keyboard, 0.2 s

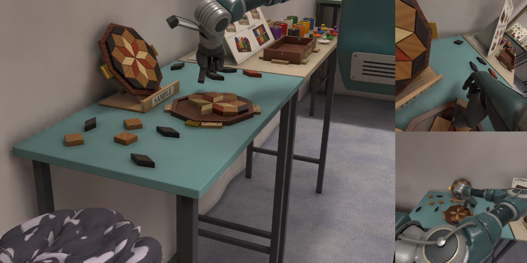R 15 438 1389, -9 99 -6, 9 7 99, 24, tips 17 20 106, 16 74 108, 7 44 73, -10 39 63, -21 39 58. Base. Camera 479, 0 39 92, 100 -1 0

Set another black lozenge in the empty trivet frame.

> d11 f2 w39 i1 e2 l1 middle 0 0 1 little 0 0 1
